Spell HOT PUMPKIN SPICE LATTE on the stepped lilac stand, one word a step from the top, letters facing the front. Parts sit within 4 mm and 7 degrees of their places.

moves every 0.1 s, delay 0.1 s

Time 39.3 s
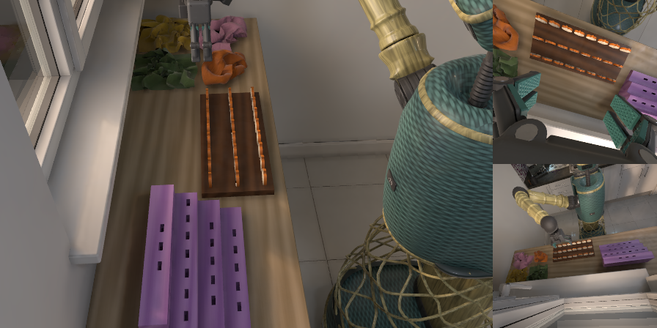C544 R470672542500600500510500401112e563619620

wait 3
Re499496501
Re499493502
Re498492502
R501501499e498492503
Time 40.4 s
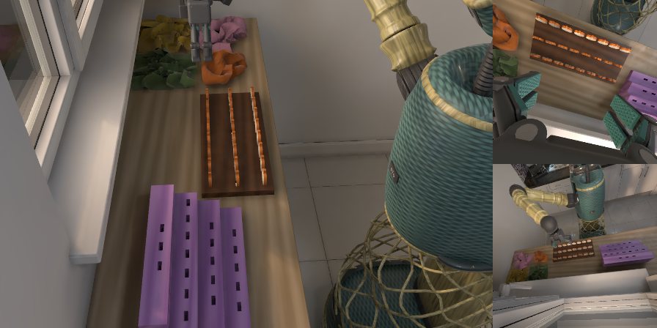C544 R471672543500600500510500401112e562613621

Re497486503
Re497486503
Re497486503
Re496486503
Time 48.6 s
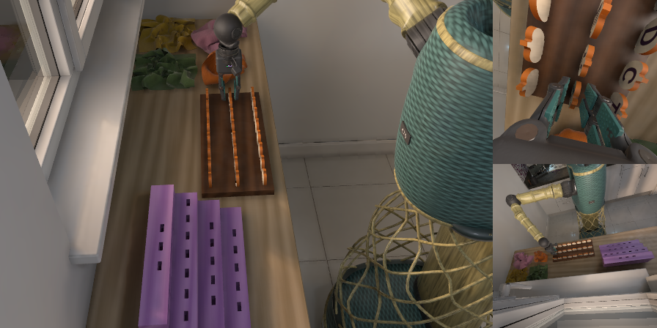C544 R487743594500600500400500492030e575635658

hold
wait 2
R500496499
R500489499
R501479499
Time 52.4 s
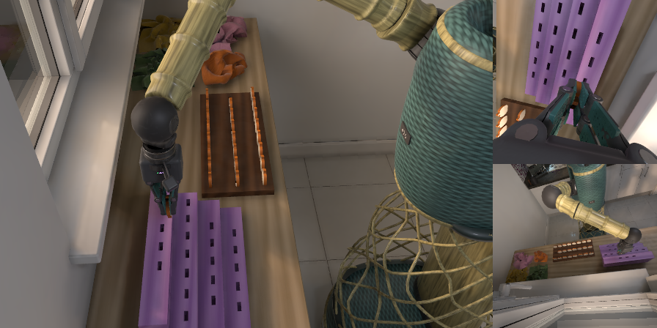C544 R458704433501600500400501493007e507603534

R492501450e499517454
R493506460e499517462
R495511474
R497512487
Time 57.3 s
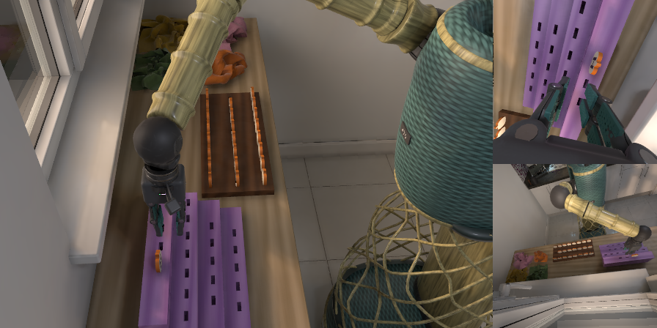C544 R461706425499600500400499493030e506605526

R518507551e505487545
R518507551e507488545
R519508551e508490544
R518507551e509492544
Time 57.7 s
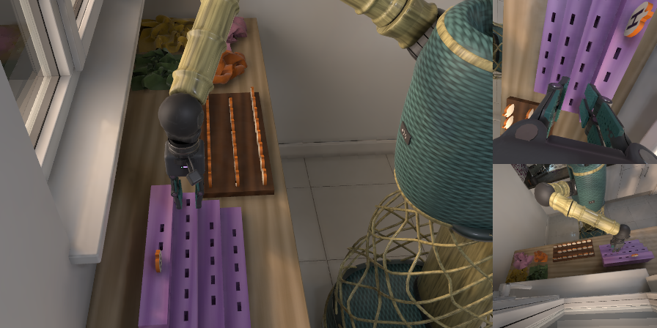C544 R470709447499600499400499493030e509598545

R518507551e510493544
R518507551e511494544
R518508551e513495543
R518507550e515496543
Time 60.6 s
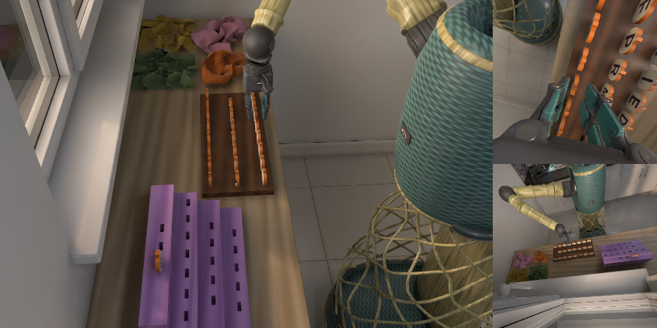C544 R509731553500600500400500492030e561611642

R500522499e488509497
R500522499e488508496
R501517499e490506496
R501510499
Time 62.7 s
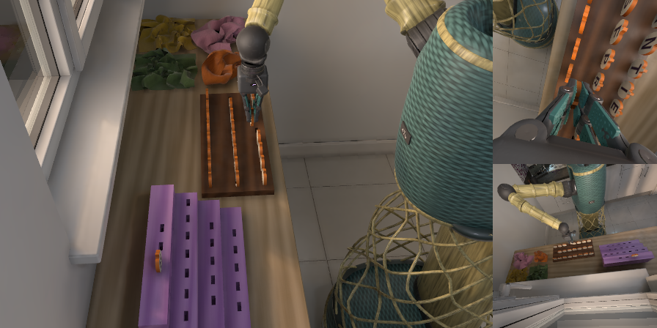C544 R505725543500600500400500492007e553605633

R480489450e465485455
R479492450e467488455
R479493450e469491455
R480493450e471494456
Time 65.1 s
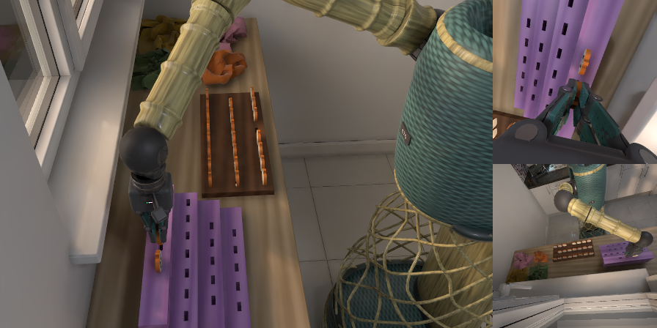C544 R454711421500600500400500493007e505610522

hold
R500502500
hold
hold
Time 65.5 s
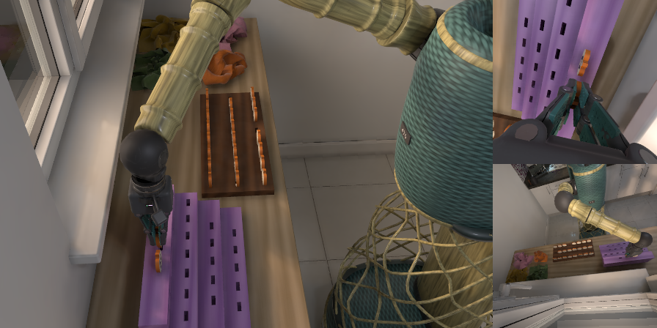C544 R454712421500600500400500493007e504611522

hold
R501501500
R501503500
R501504500
R500505500
R500505500
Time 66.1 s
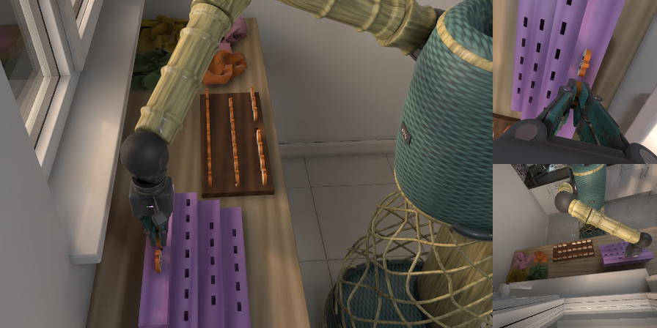C544 R454713421500600500400500493007e504611522

R500505500
R501505500
R501505500
R500505500
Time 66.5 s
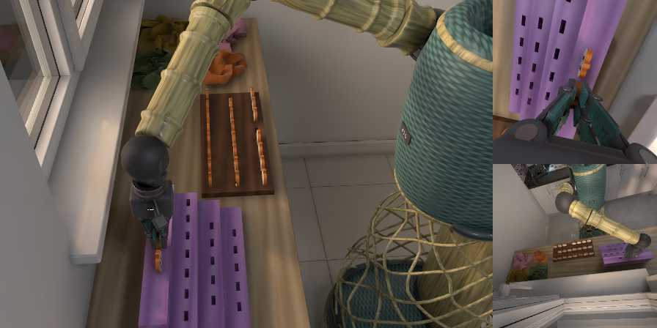C544 R454716421500600500400500493007e504612521

R500505500
R500504500
hold
hold
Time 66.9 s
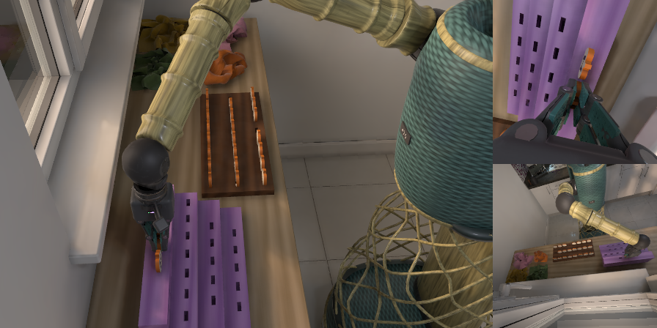C544 R454717421500600500400500493007e503613521

R500500500500500500514
hold
hold
hold
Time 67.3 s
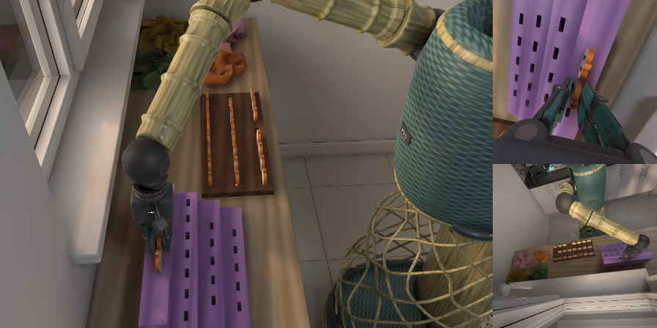C544 R454718421500600500400500493021e503613521

R501495499
R500486500e502494502
R501475503e503490507
R502468510e505484514
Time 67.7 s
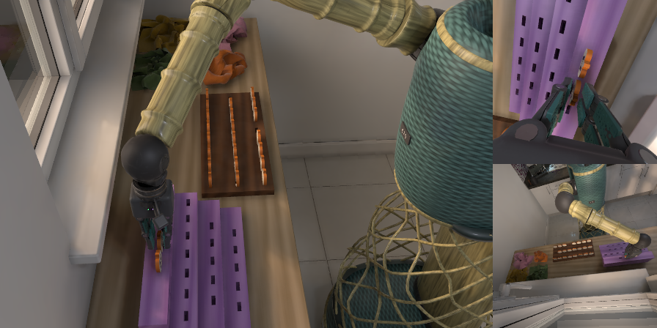C544 R454714421500600500400500493021e504612521

R504472523e506480524
R507483537e505481536
R509497548500500499509e504486544
R509505552e504490546
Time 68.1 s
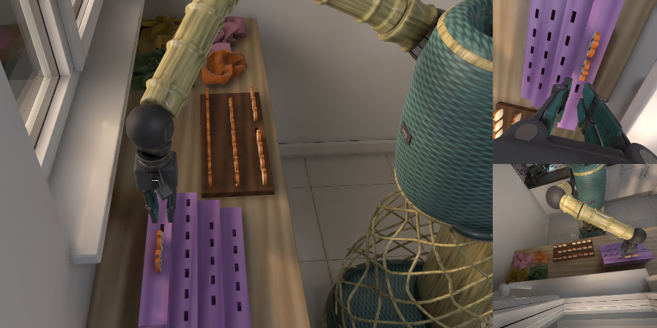C544 R456704433499600500400499493021e506604532

R509510552e504494545
R509511550e505495543
R510512550e506497542
R510512550e507498542
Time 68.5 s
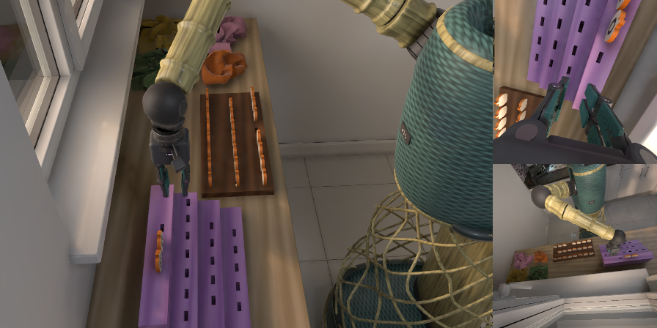C544 R461708455500600499400500493030e509600551

R509511550e509498542
R509511550e510499541
R509512550e511501541
R509512550e512502541
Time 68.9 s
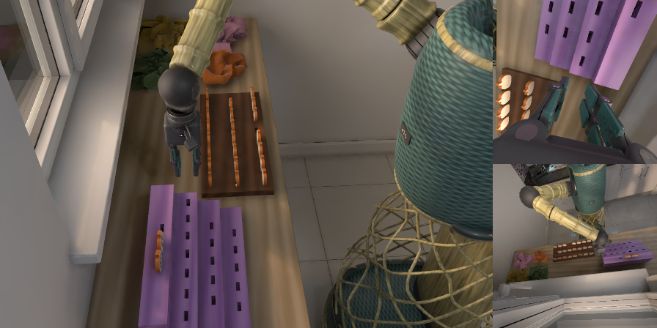C544 R465713477500600499400500493030e513599570

R509512550e513503541
R509512550e514504540
R510512550e516505540
R509513549e517506539
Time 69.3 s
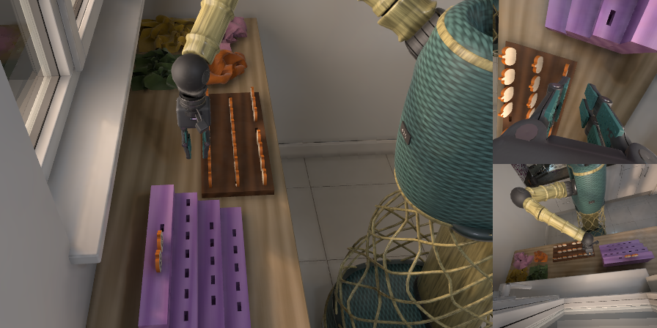C544 R469719499500600499400500493030e519601588

R509515546e516508537
R508518542e513510532
R506519533e509510523
R504518520e503509512
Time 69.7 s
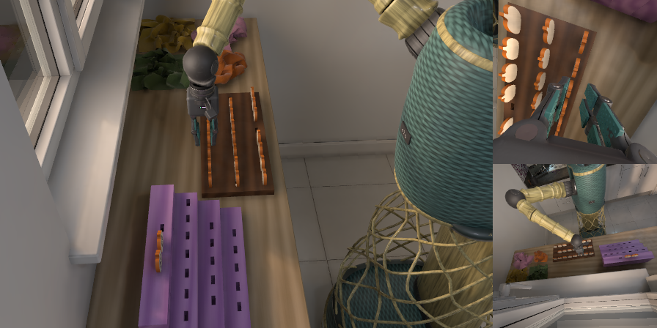C544 R473726518500600499400500493030e526604604

R502514509e499506504
R500507502e498503500
R500502500
hold
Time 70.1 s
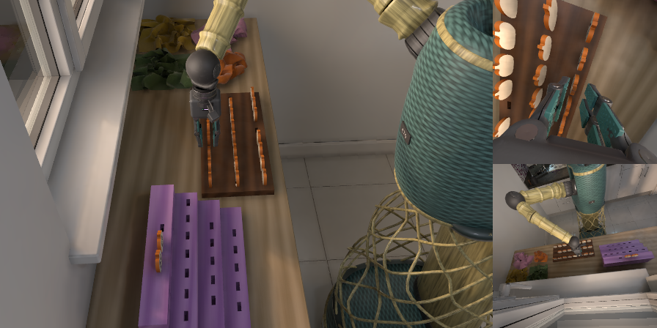C544 R473731522500600500400500493030e527607608

hold
R500500499
hold
hold
R501508500
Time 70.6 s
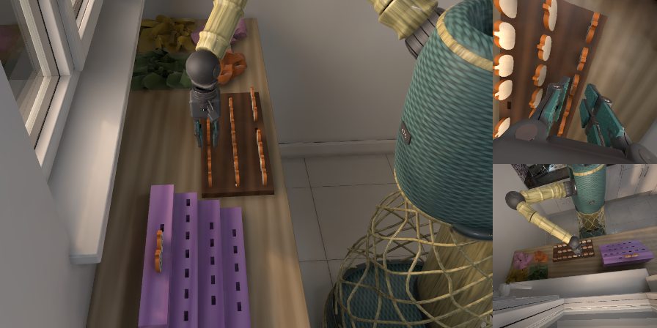C544 R473731522500600500400500493030e526607608

R501518499
R501523499e491511495
R500522499e492512496
R501516500e494508497
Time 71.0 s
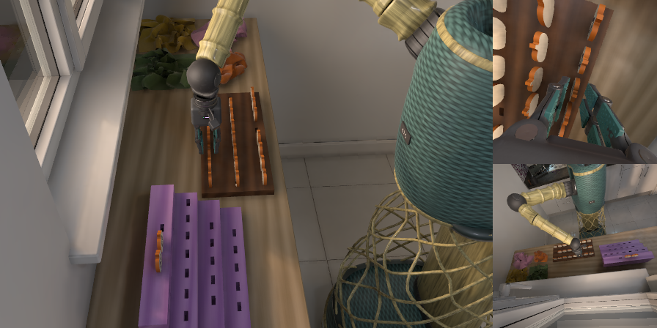C544 R474739522500600500400500493030e524610606

R501509500e497504499
R501504499
R500502499
hold
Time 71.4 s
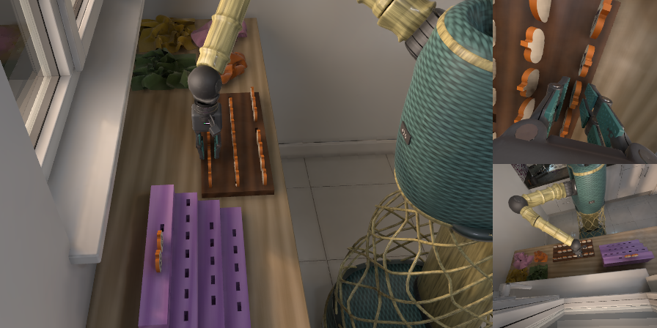C544 R474742522500600500400500493030e522612605

R500500500500499500470
hold
hold
hold
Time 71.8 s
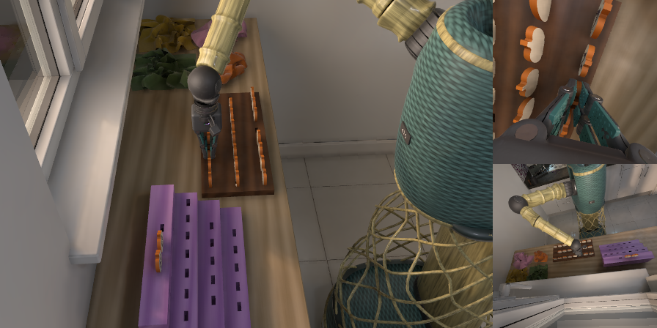C544 R474743522500600500400500492007e522612605

R500498500
R500492500
R500484499
R500471497e509487504
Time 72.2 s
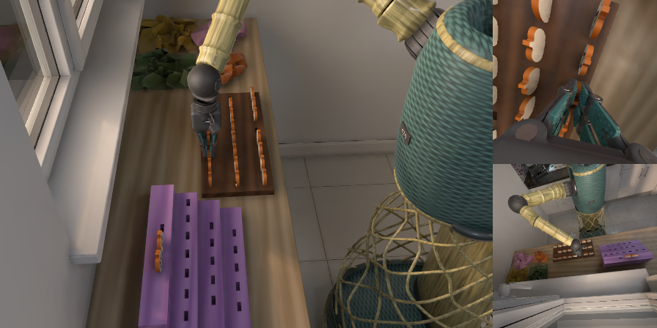C544 R474740522500600500400500492007e523611606

R499461493e511484504
R496459482e506482493
R494463469e498483480
R491471457e489486469
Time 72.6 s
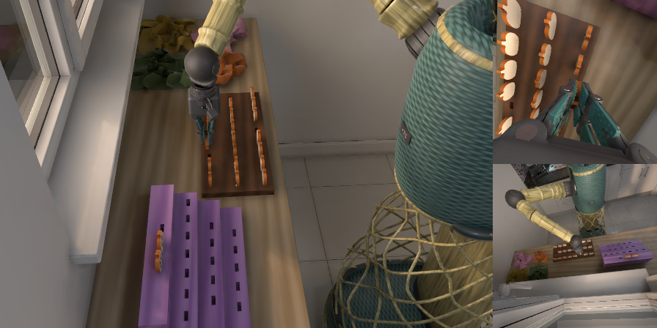C544 R472725517500600499400500492007e526605606

R489479452e484490463
R488486450500501500500e482494459
R489489449e482497458
R489490448e483498458
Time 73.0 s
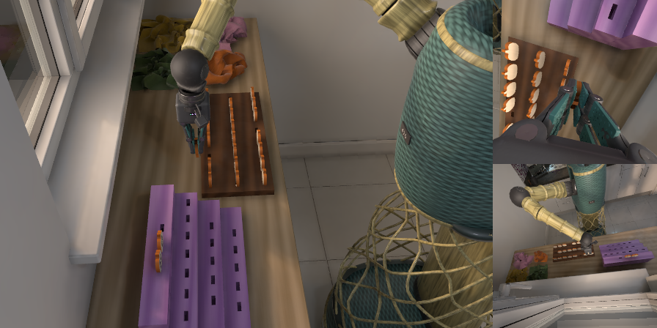C544 R467716496501600500400501493007e520600590

R488490448e485499457
R489491449e486501457
R489491449e487502457
R488490448e489502457
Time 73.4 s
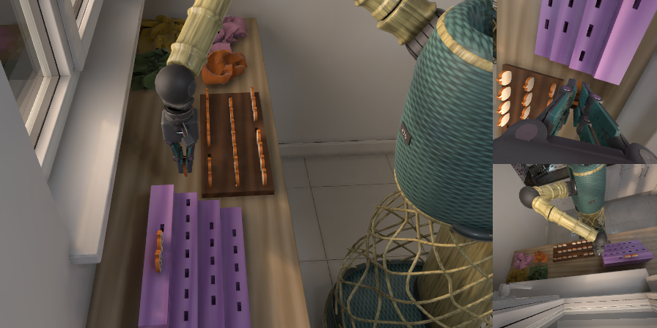C544 R462712474501600500400501493007e513600571

R488491448e490504456
R489492448e491506456
R489493449e492507456
R489497451e493510457
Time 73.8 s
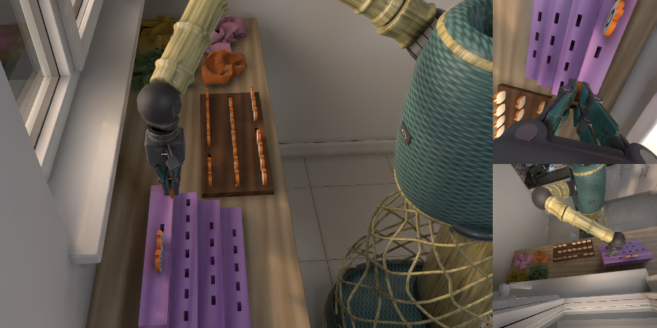C544 R457708451501600500400501493007e508602552

R490501456e494511460
R493507468e495511471
R496511482e496510483
R498509493e497507493
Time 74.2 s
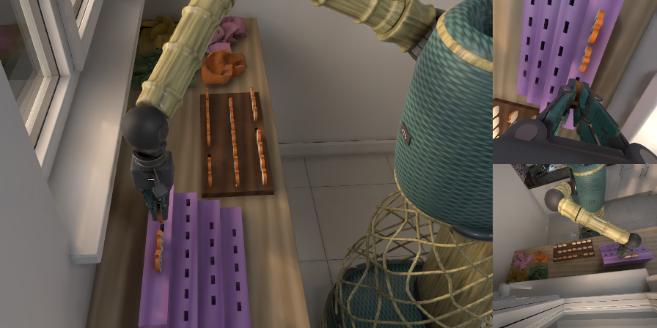C544 R453710435501600500400501493007e505606535

R500506499e499503499
R500503500e499501500
R501502500e500500500
hold
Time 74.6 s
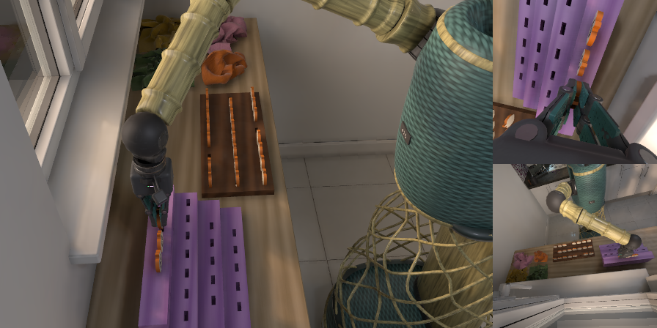C544 R453712434500600500400500493007e504608533

hold
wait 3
R501501500
R501503501
R501505501
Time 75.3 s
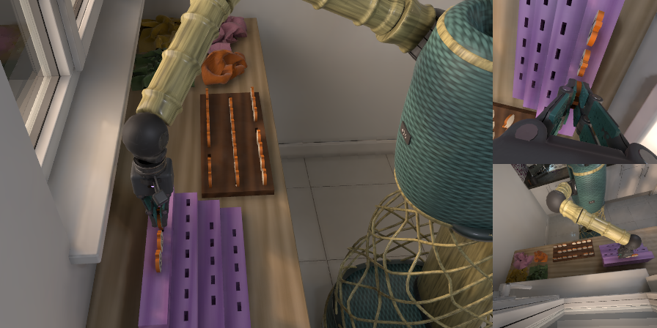C544 R453712434500600500400500493007e504608533

R500505500
R500505500
R500505500
R500505500e498504500
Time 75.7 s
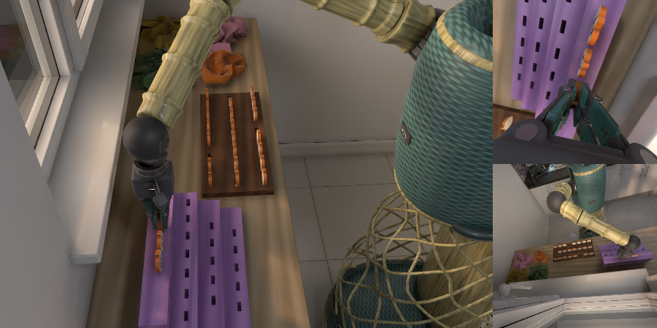C544 R453715434501600500400500493007e504609532

R500505500e498504500
R500505500e499503500
R501504500e499502500
Re500501500
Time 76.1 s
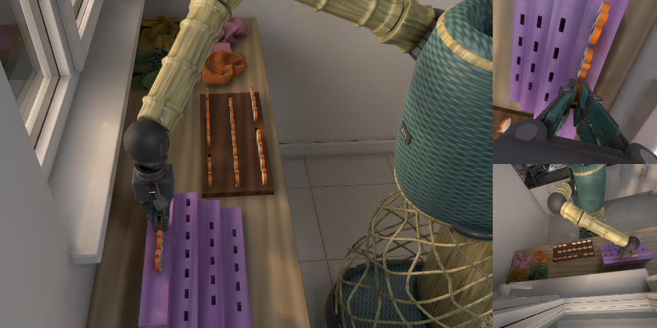C544 R453717434500600500400500493007e503610532

hold
hold
hold
R500499500500500500514
hold
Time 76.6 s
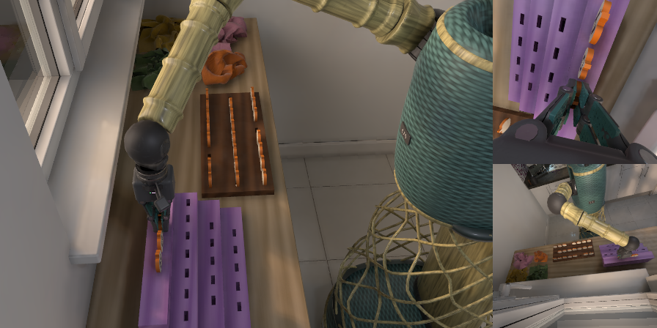C544 R453717434500600500400500493007e503611532

hold
hold
R500495500
R500485500
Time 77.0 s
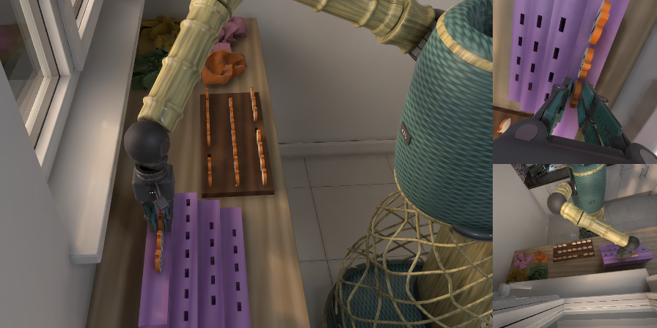C544 R453717434500600500400500493021e503611532

R502474504e505486507
R506467511e508481517
R511473524500500500509e509480527
R516486538e510482538
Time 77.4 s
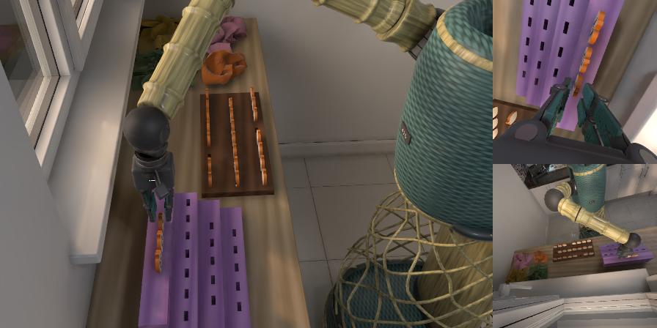C544 R454708436500600500400500493021e506605536

R520500548e509486545
R522508550e509490546
R522512550e510493545
R521513549e510495543
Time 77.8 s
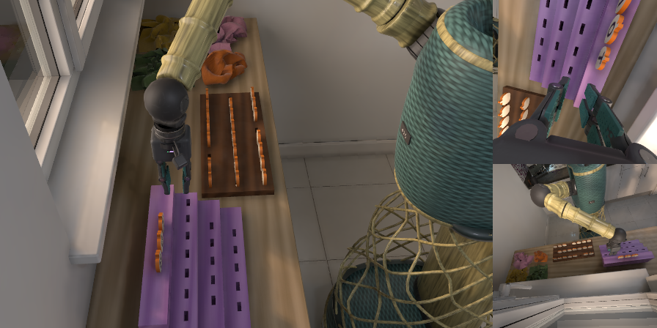C544 R462706455500600500400500493030e510598554

R521513549e511496542
R521513549e513497542
R522514549e514499542
R521513549e515500542
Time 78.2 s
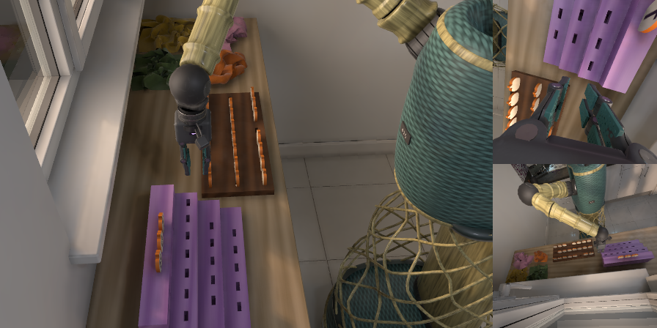C544 R470711473500600499400500492030e515596573

R521514549e516501542
R521514549e517503541
R521514548e519504541
R521515548e520505540
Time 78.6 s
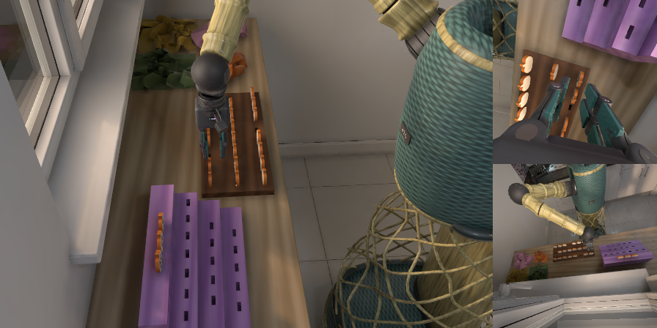C544 R481718498500600499400500493030e523597592

R520517546e519507538
R518519542e517510535
R514520533e512511526
R509519520
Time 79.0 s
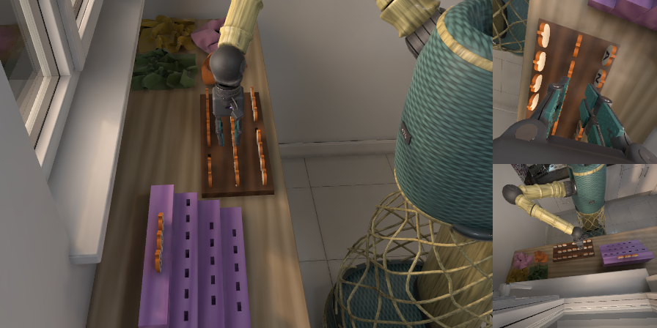C544 R490725517500600499400500493030e531600609

R505514509
R502508502
R500502500
hold
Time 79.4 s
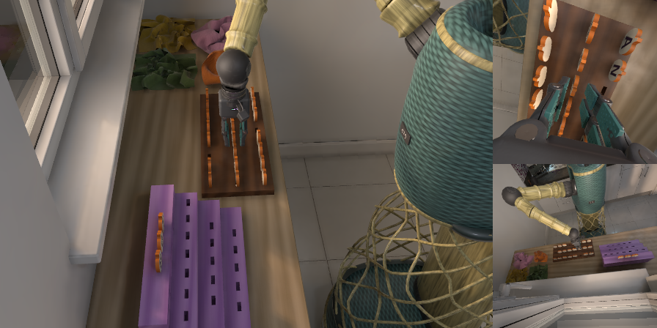C544 R492731523500600500400500493030e533603612

hold
hold
hold
hold
R501509500
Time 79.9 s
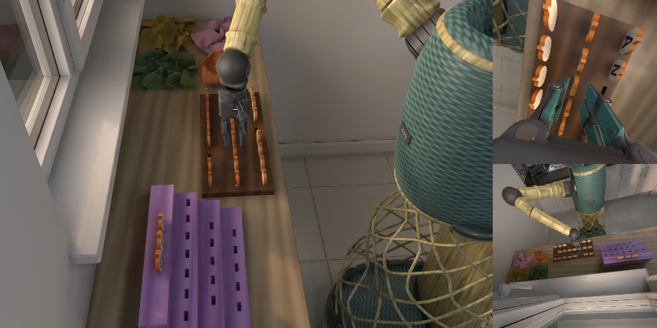C544 R492731523500600500400500493030e533603612

R501518500e491509497
R500522499e489512496
R500521499
R501517500
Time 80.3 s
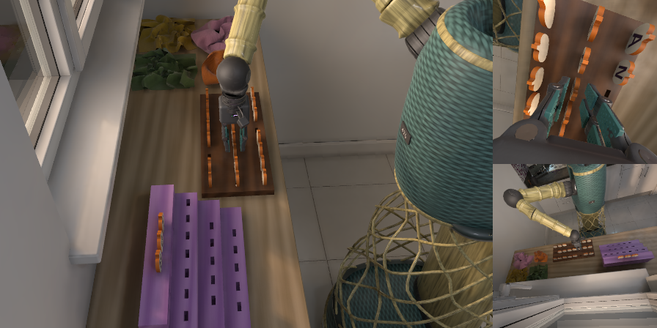C544 R492738523500600500400500493030e529606611

R501510500
hold
hold
hold
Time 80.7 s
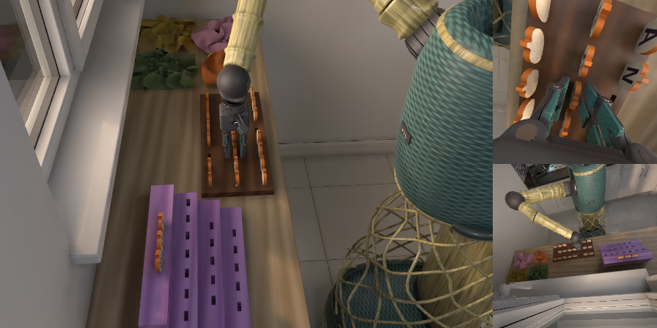C544 R493743523500600500400500493030e527608609

R500500499500499500470
hold
R500500499500500500500
hold
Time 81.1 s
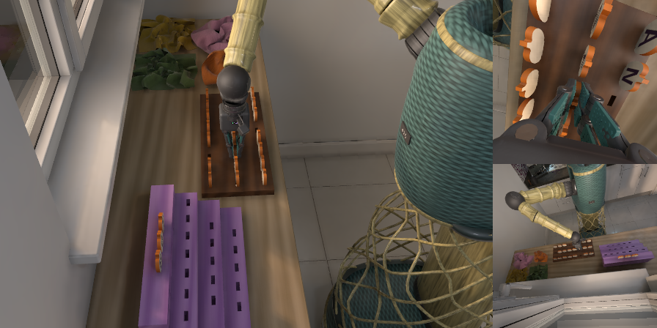C544 R492743523500600500400500492007e527608609

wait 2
R500495500
R500489500
R500477498e510491506
R500465496e514486508
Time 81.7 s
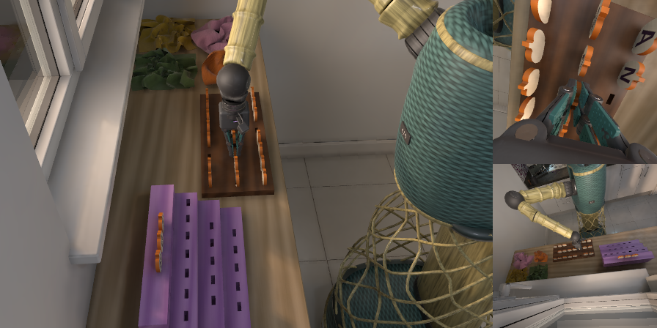C544 R492741523500600500400500492007e528606609

R499459486e511482499
R496462471e500481483
R493471458e489483469
R492481450e482487459
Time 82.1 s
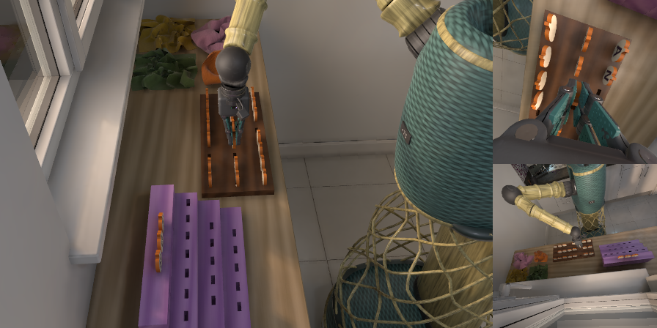C544 R492725517500600500400500492007e532599608

R493490447e478492455
R493494446e478496454
R492496446e479499453
R491497446e481500453
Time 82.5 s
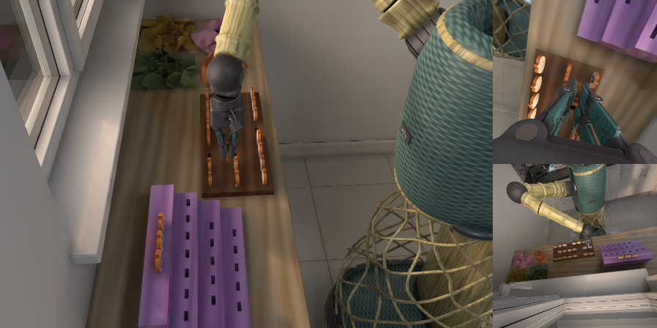C544 R488719495501600500400501492007e523595589

R492497445e482501453
R492497445e484503453
R492497446e486504454
R492497446e488505454
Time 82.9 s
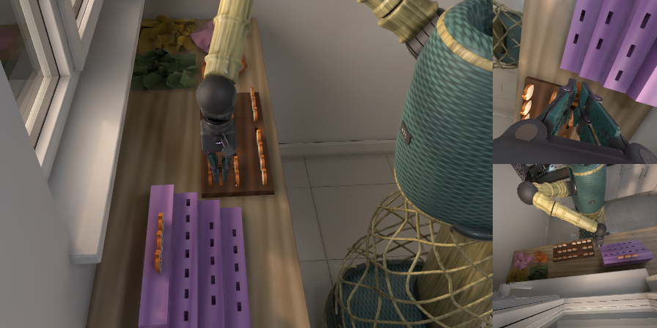C544 R484718471501600500400501492007e515595568

R492497446e489507454
R492497446500501501500e491508454
R492496446e493508454
R493497446e494509455
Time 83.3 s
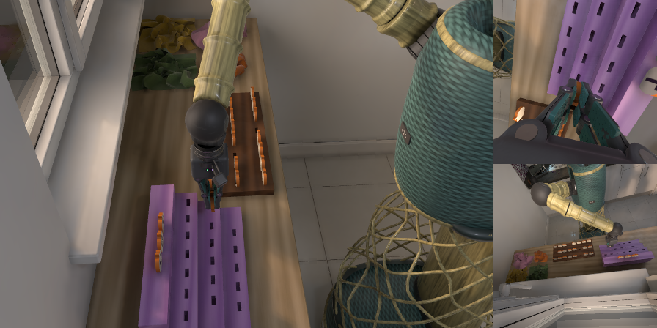C544 R481716448501600501400501493007e510598548

R492497446e495511455
R492497446e497512455
R492497447e499513455
R492496446e501514455
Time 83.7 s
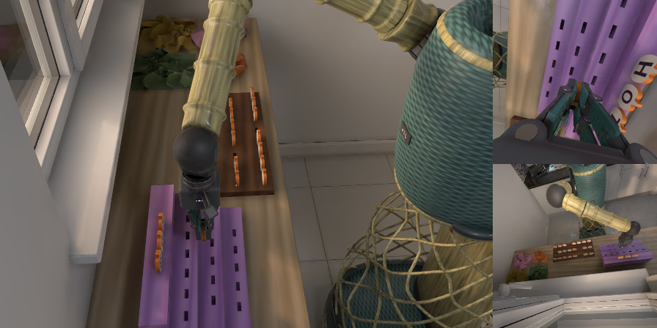C544 R477715425501600501400501493007e507603527

R492497446e502516454
R492498446e503518453
R492501448e505520454
R492504451e506522456
